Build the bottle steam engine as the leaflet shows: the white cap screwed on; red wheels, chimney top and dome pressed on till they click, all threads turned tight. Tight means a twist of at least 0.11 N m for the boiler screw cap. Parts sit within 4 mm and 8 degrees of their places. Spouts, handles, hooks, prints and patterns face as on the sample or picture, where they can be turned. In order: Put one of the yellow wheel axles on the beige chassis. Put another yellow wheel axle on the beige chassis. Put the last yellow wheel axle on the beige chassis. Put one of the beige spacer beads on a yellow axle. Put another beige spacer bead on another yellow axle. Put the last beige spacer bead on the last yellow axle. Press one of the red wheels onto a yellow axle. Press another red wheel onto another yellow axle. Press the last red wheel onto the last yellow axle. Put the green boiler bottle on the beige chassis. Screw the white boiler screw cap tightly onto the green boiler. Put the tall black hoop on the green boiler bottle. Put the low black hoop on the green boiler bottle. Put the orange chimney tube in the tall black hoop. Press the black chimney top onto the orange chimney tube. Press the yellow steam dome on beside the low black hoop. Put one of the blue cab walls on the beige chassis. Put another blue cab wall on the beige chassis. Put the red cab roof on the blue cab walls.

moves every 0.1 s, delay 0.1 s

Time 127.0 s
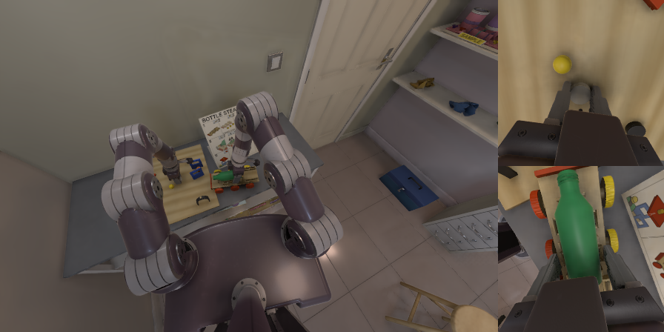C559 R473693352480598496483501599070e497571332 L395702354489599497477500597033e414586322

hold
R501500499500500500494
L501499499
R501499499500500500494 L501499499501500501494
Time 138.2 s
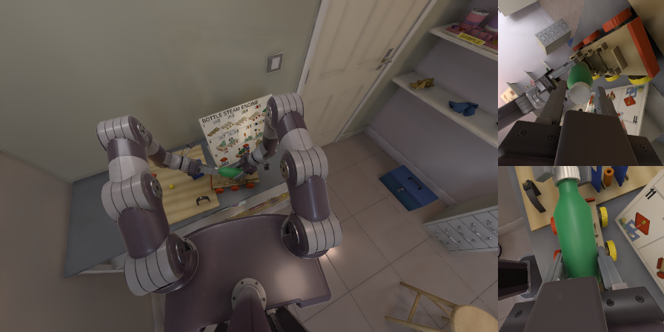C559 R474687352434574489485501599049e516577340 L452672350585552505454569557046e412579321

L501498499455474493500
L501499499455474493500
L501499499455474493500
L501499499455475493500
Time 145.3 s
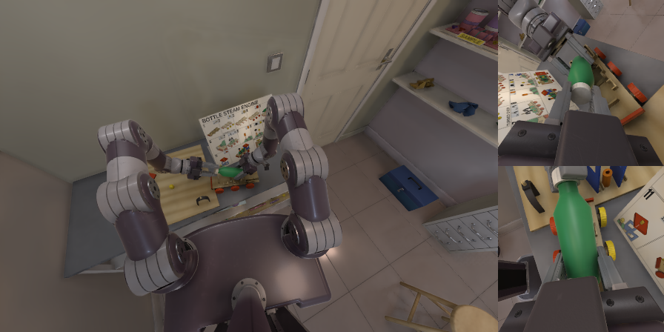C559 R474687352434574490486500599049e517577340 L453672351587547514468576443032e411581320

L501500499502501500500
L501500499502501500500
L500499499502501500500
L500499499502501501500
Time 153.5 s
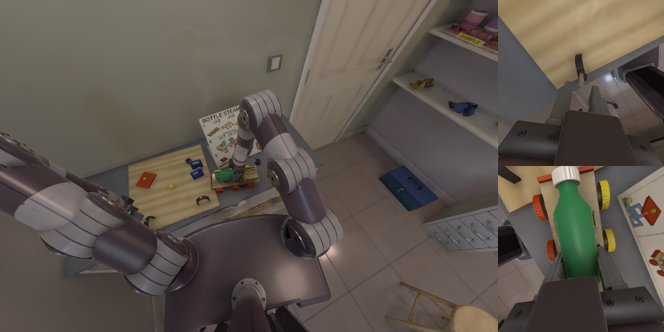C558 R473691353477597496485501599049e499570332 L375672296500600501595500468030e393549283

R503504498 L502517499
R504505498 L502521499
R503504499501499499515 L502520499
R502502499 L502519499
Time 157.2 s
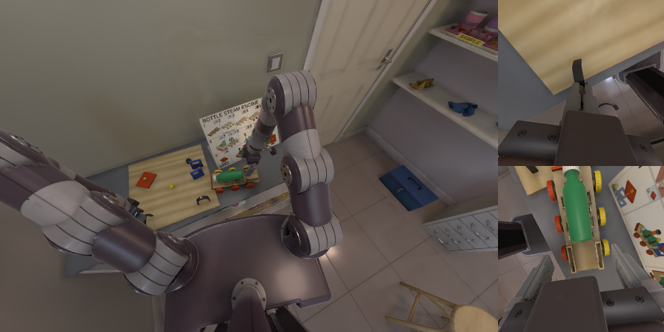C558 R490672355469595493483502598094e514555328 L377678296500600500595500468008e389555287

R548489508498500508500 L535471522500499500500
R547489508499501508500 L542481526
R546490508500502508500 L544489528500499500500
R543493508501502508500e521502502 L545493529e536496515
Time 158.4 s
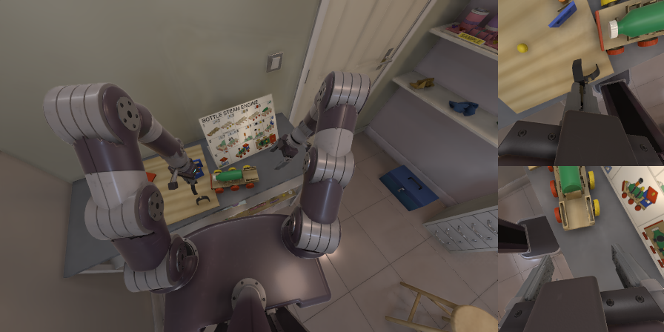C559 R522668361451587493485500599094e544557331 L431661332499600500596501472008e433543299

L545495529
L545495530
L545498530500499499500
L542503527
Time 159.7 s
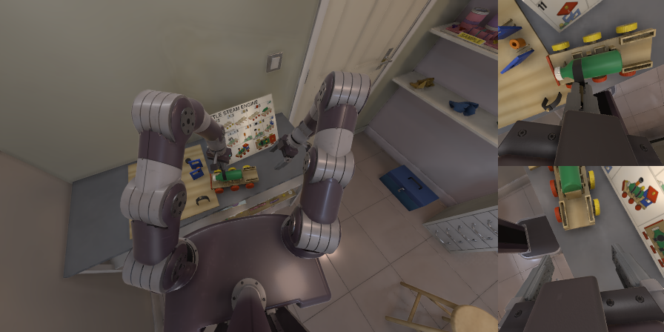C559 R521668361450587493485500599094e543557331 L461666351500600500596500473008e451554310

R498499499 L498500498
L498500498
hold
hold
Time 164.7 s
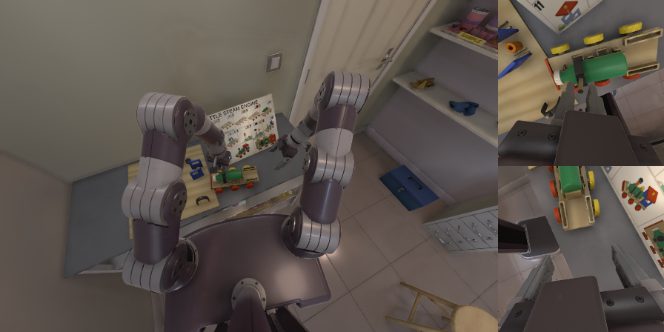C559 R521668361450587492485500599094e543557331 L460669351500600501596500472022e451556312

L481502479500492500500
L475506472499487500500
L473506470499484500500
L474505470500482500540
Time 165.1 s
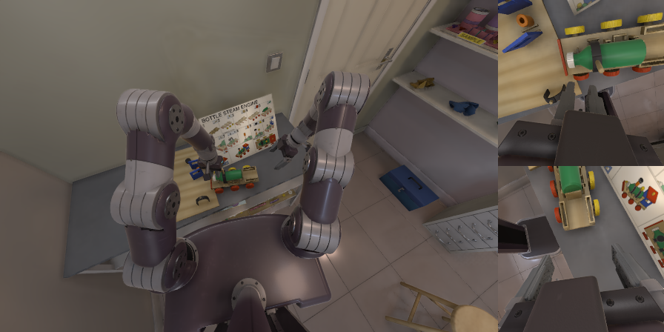C559 R521668361450587492485500599094e543557331 L451670341501600500599499487022e447552309

L476505471500482501540
L477506472499483501536
L476508472499483500500
L476512473500483500500
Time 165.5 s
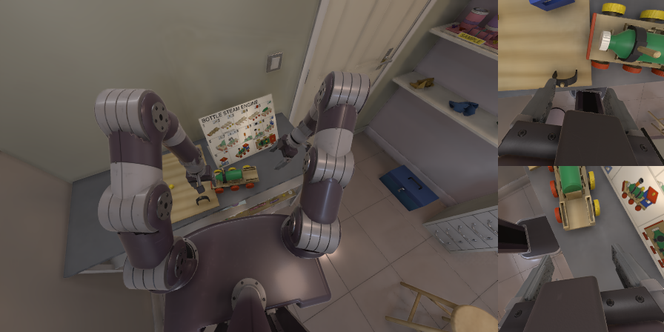C558 R521668361450587493485500599094e543557331 L440673330500600500599500514078e440550307

L481516478500486501500
L489518486500490501500
L495513492500494500500
L498505497
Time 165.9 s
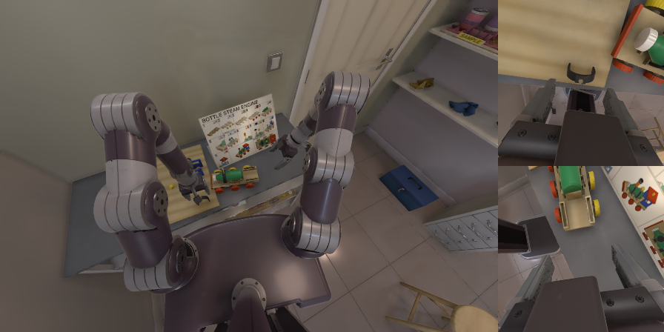C559 R521668361451587493485500599094e544557331 L433680322500600500594500533078e434555310

hold
L500499499
hold
hold
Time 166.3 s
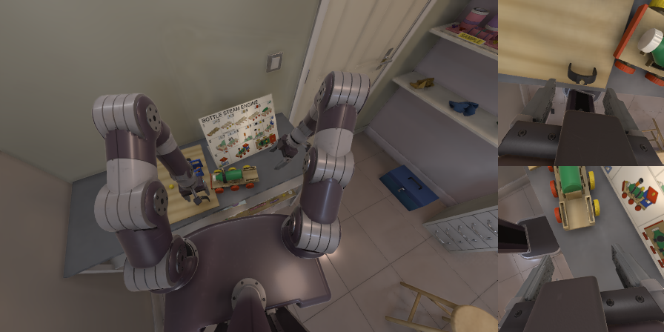C559 R521668361451587493485500599094e543557331 L433681322500600500594500533078e434555311

L500509501
L500519503
Re499501500 L500521502e499521519
L500520500500500500500e498520517
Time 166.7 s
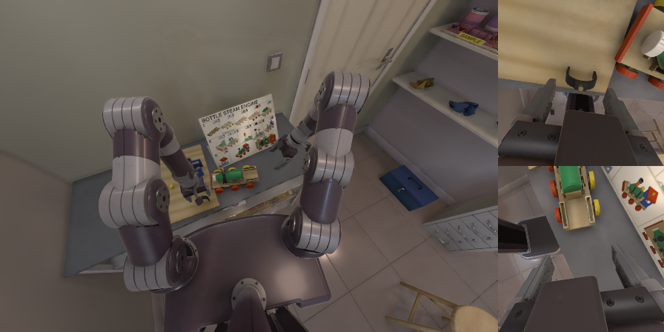C559 R521668361451587493485500599094e543557331 L433687323500600500594500533078e434561316

L500520499
L500520499
L500519498
L499517498
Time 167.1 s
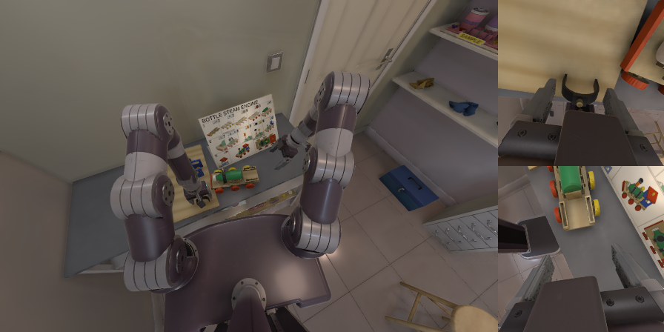C559 R521668361451587493485500599094e543557331 L433697322500600499594500533078e433570321

L499510499
hold
L500499499
L500499499500500500460
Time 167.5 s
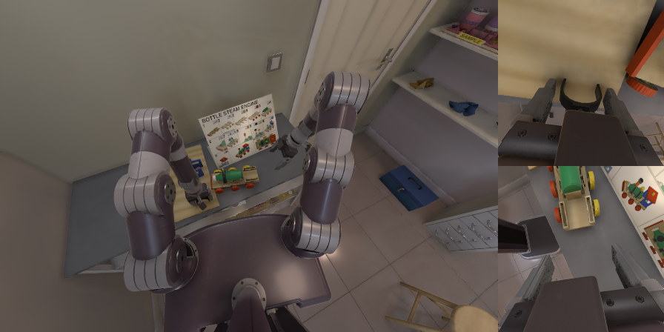C559 R521668361451587493485500599094e543557331 L433699322500600500594500533078e433573323

L500499499500500500460
L500499499500500500460
L500499499500500500490
L499499499500500500490
L499499499500500500490
hold
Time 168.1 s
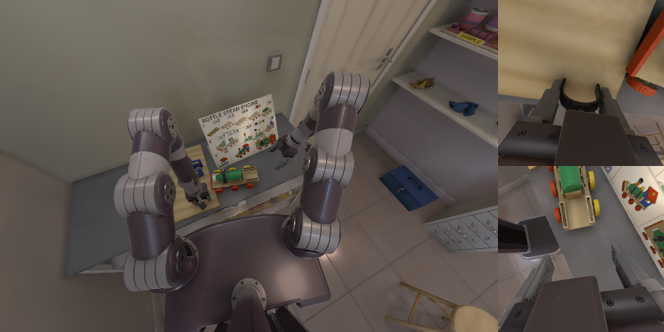C559 R521668361451587493485500599094e543557331 L433699322500600499594500533061e433573323

hold
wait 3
L500487500500502500500
L500472500501505500500
L501459500500511500500
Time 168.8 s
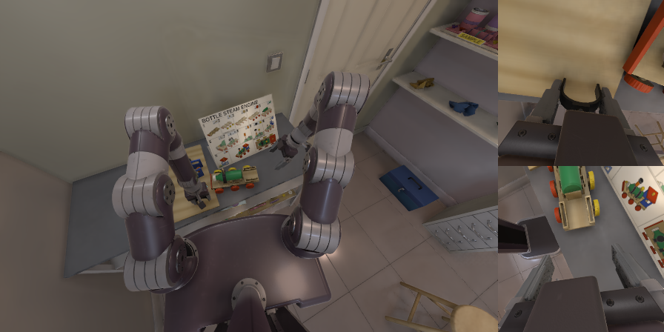C559 R521668361451587492485500599094e544557331 L433693323500600500595500530061e434567319

L503451501500517500500
L505447503500522500500
L507448506499524500500
L513450510499527500500
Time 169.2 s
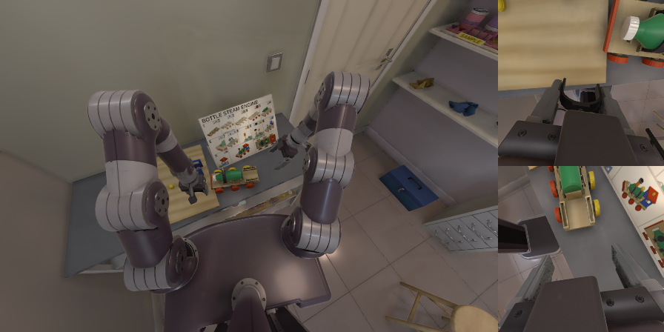C558 R521668361451587492485500599094e543557331 L435674324500600501600500504061e435552309

L519455515499530500500
L526468520499532500500
L532480525500533500500
L535491528500534500500
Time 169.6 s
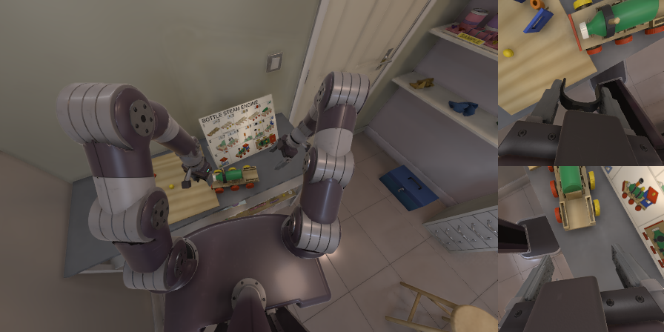C558 R521668361451587493485500599094e543557332 L446657333499600500589501454061e443541297

L537497529500534499500
L539501530500533499500
L540504531501532499500
L539512530501531499500
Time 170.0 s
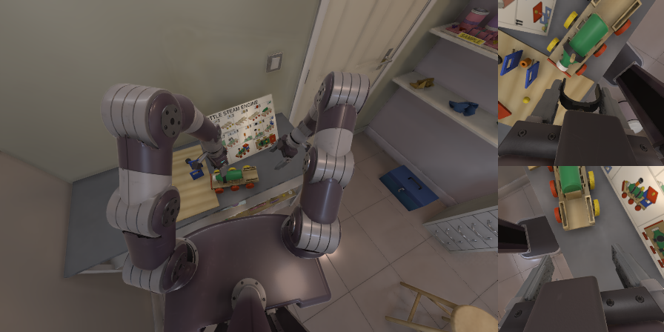C559 R521668361451587493485500599094e543557331 L461657344499600500561501421061e450545301

L535522526501529499500
L522536516501524499500
L510545506501519499500
L502541501501513499500
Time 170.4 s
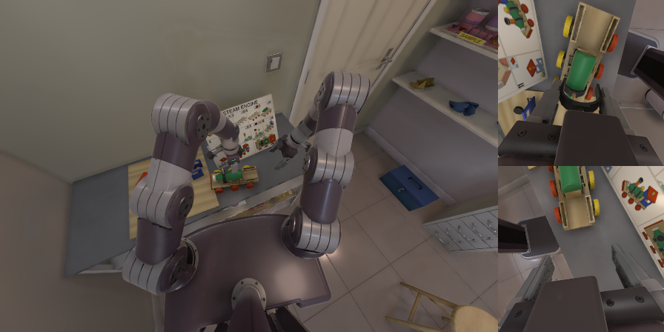C559 R521668361451587493485500599094e543557331 L473669354499600500525501403061e458556311

L500530499501507500500
L499516498501503500500
hold
hold
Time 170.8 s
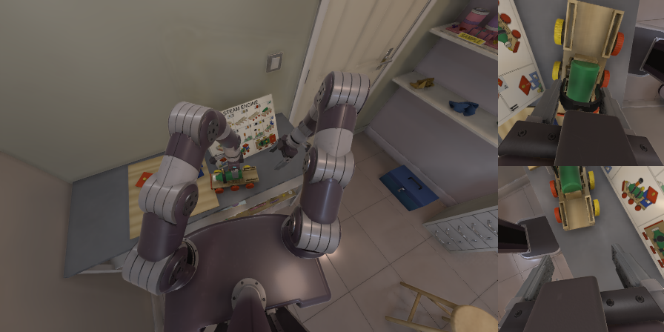C559 R521668361451587493485500599094e543557331 L474680354499600501516501401061e461565316

hold
L500507498
L500514498500500499500
L500515499
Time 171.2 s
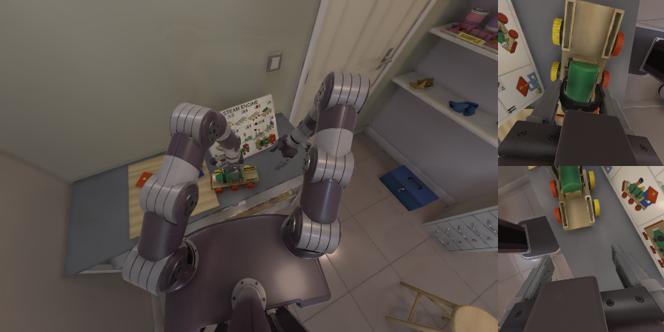C559 R521668361451587493485500599094e543557331 L474682354499600501516501401061e461566317

L499513499
L499508499
hold
hold
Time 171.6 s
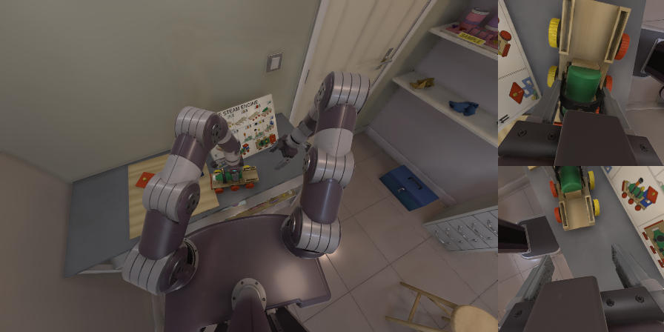C559 R521668361451587493485500599094e543557331 L474687354500600501516501401061e462570319

hold
L499501498
L499503498
L500503499
L500503499
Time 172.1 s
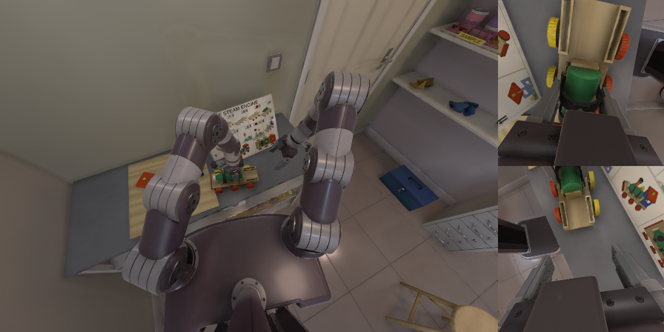C559 R521668361451587493485500599094e543557331 L474688354500600501516501401061e462571319

L499504499
L499504499
L499505499
L499505499
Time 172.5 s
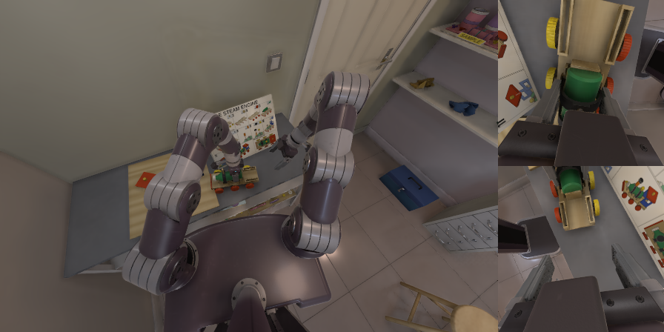C559 R521668361451587493485500599094e543557331 L474689354500600501516501401061e462572320

L499505498
L500506498
L500507498
L499506498
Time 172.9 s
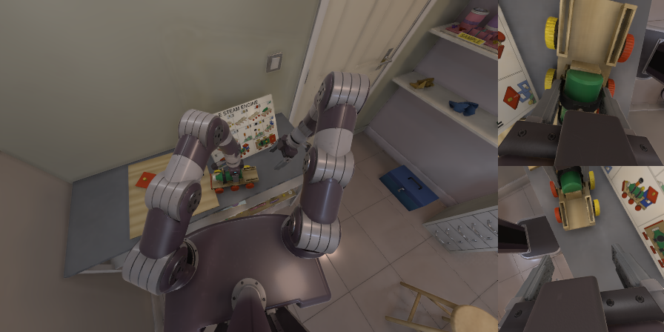C559 R521668361451587493485500599094e543557331 L474691354500600502516502401061e463574321

L499507498
hold
L499499499
hold
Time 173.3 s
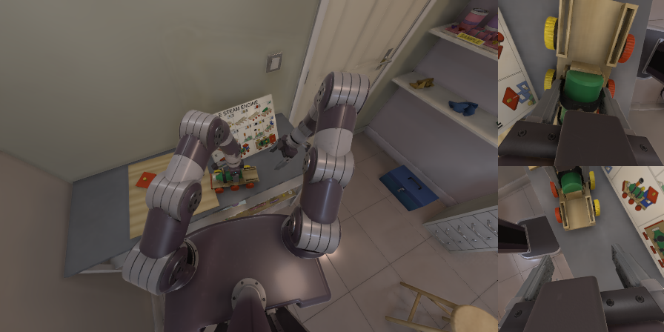C558 R521668361451587493485500599094e543557332 L474691355500600501516501401061e463575321

hold
hold
hold
hold
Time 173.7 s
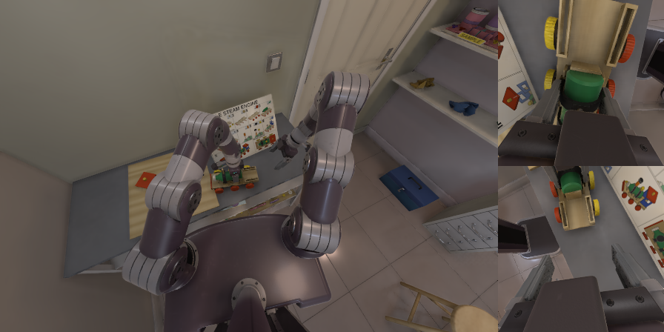C559 R521668361451587493485500599094e543557331 L474691354500600501516501401061e462574321

L500500498500500500514
hold
hold
hold
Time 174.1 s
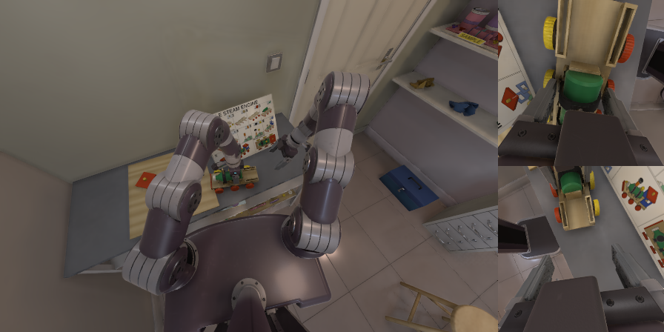C559 R521668361451587493485500599094e543557331 L474691354500600501516501401075e463574321

L499494499
L499484499
L499473499
L499463499
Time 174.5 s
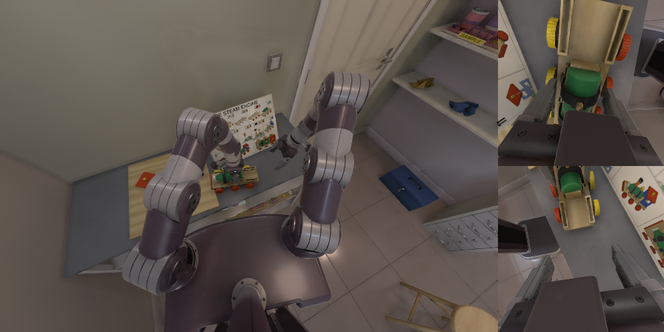C559 R521668361450587492485500599094e543557331 L474685354500600501516501401075e462569318

L499460499500498500500
L498466500500494500500
L493469501499488500500
L484465503499481500500
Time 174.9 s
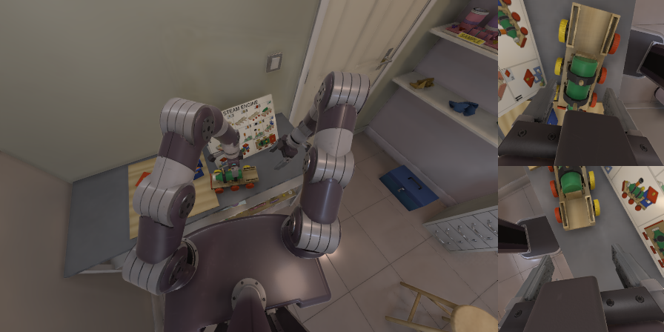C559 R521668361450587492485500599094e543557331 L473671354500600502522502403075e460560313

L473465506500475500466
L461474509500471500500
L453485511499469500500
L451494512499469500500
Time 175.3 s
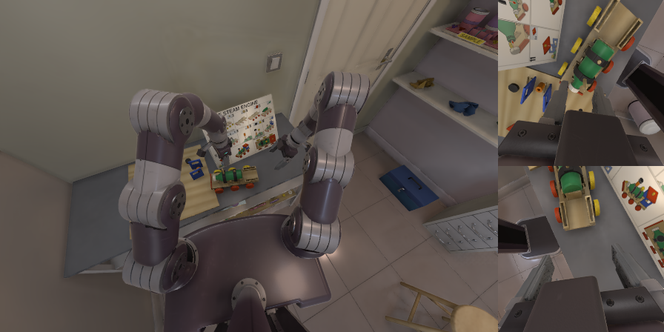C558 R521668361450587493485500599094e543557331 L460659358500600501558501418041e452553309

L452499511500469500500
L451501511500468500500
L453504510500468501500
L455513510500468501500
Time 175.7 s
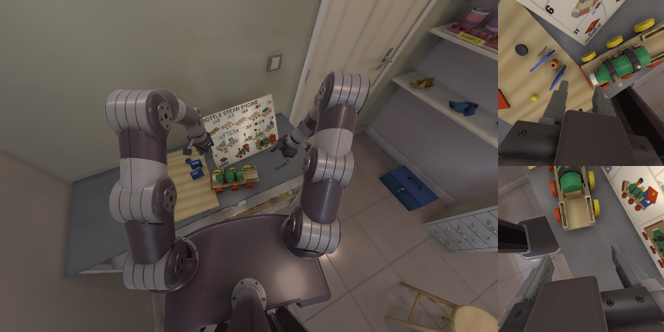C559 R521668361450587493485500599094e543557331 L439658363501600500589499454041e440554312

L461525509500468501500
L470538506500468501500
L479546504500470501500
L487549502500472500500
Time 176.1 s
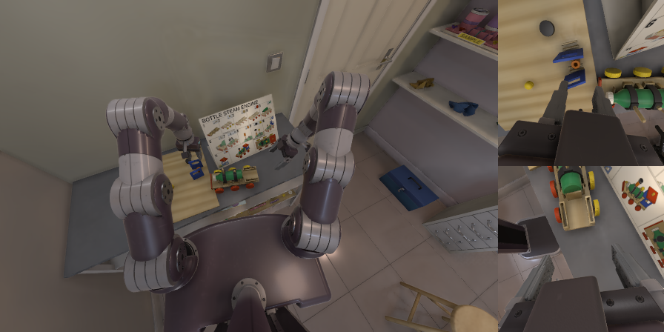C559 R521668361451587493485500599094e544557331 L423673367500600499600500506041e430566320

L494546500501475500500
L497537499501482501500
L499525498501489501500
L500513498
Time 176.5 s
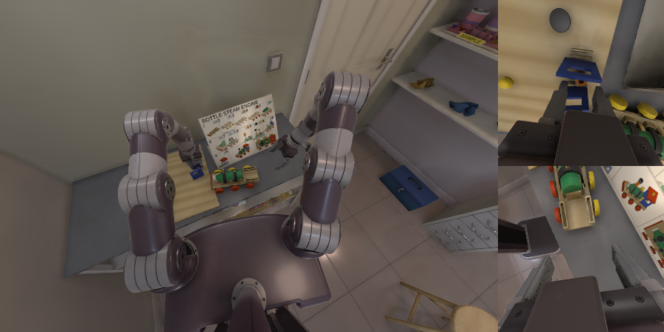C559 R521668361451587493485500599094e544557331 L422690367500600499594500534041e428578325

L500503499501499500500
hold
L500499499500500500500
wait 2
L500510500
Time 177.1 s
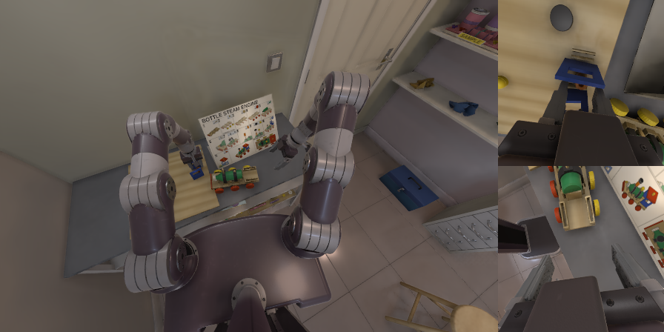C559 R521668361451587493485500599094e544557331 L422691368500600500594500535041e428579326

L501520500
L501522499
L500519499
L499511499
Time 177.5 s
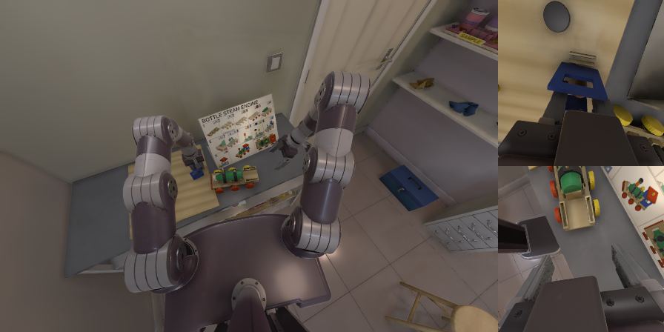C559 R521668361451587493485500599094e544557331 L422699368500600499594500535041e428586328

hold
hold
L500499499500500500460
hold
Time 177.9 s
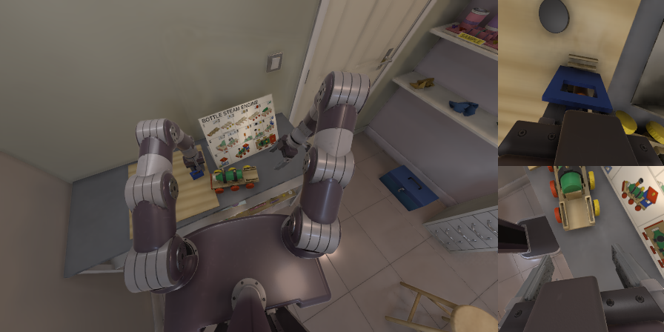C559 R521668361451587493485500599094e544557331 L422701368500600500594500535041e427587328

L500499499
hold
hold
hold
L500487499500502500500
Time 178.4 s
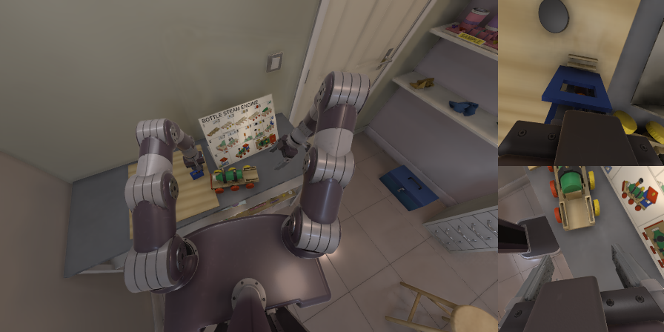C559 R521668361451587493485500599094e544557331 L422701368500600500594500535021e427587328

L500474499500504500500
L501462499500509500500
L502454498500513500500
L503451498500516500500
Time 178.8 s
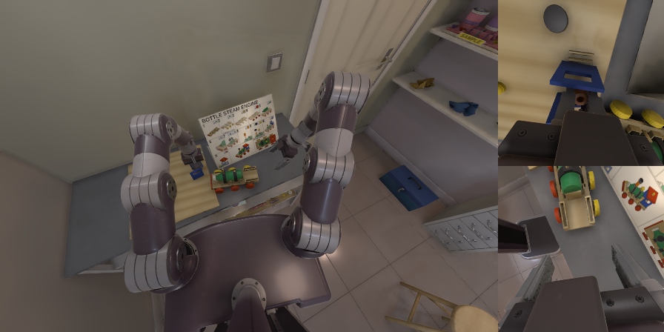C559 R521668361451587492485500599094e544557331 L422691368500600500596500528021e428579326

L504452498500517500500
L506455497500517500500
L508457496499518500500
L511459494499518500500
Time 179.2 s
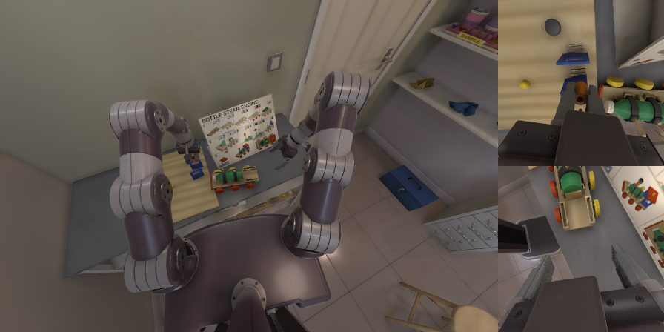C559 R521668361451587492485500599094e544557331 L424668367500600501600500500021e431561317

L515462493500517500500
L521467491500517500500
L528474488499518499500
L534484485499518499500
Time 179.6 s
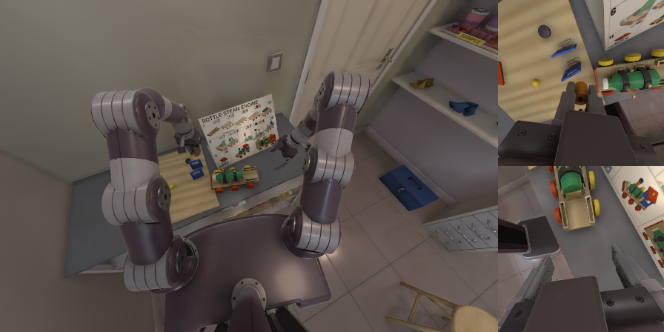C559 R521668361451587492485500599094e544557331 L431654364499600501597501478021e435553310

L538494483500517500500
L540501482500517500500
L540505482500517499500
L537516483500517499500
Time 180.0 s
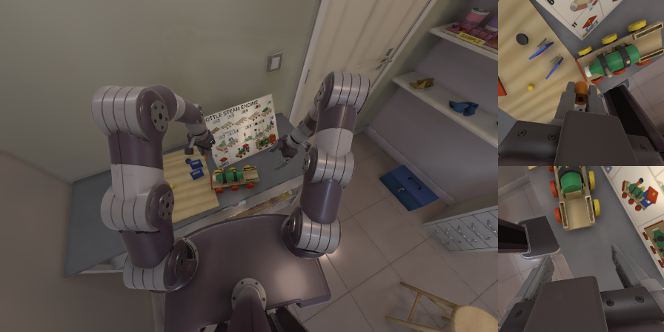C559 R521668361451587492485500599094e543557331 L447651357499600501588501453021e443548305

L532526485500516500500
L520528490500512500500
L508524495500508499500
L501514498500504499500
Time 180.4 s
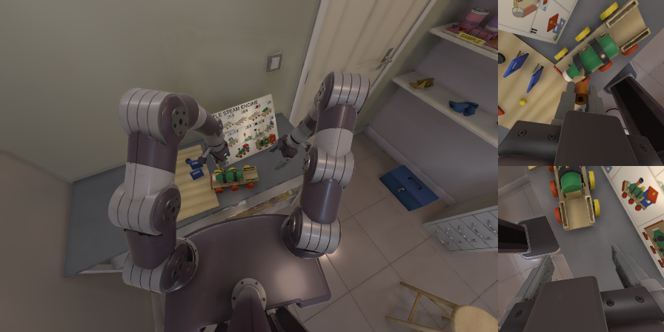C559 R521668361451587493485500599094e543557331 L460660352499600501575501434021e450551307

hold
L499500498
hold
hold
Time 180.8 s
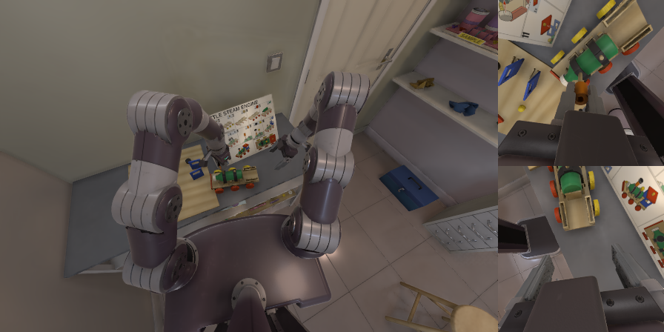C559 R521668361451587493485500599094e543557331 L460664351500600501573501432021e451553308

L499501499
L498504499499500501500
L498505499
L499505499
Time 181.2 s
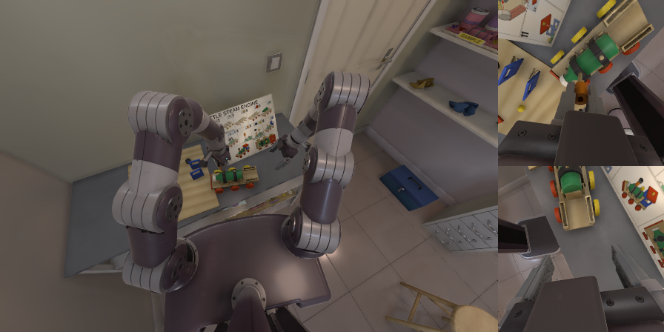C559 R521668361451587493485500599094e543557331 L460665351499600500573501432021e451553309

L499504499
L499504499
L499505499
L499505499
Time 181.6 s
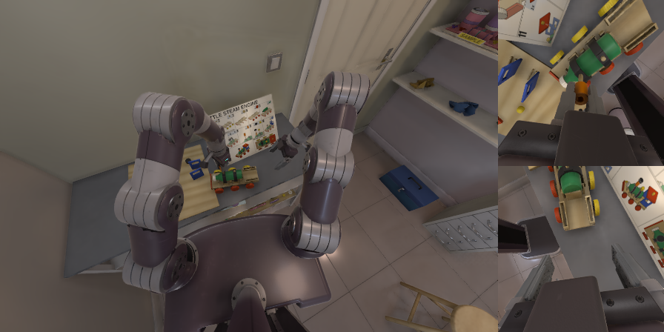C559 R521668361451587493485500599094e543557331 L460667351499600500573501432021e451555311

L500505498
L500505498
L499505499
L499504499
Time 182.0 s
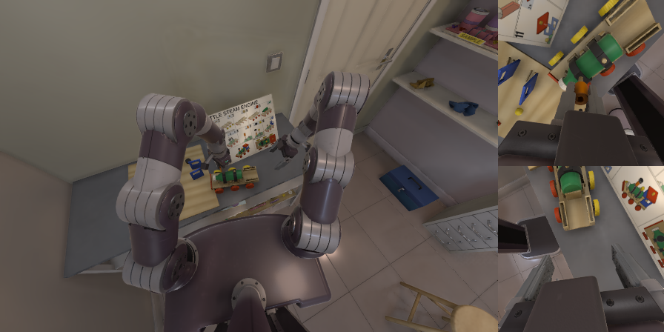C559 R521668361451587493485500599094e543557331 L460670351499600500573501432021e452557311

L499504499
L500505498
L500505498
L499505499
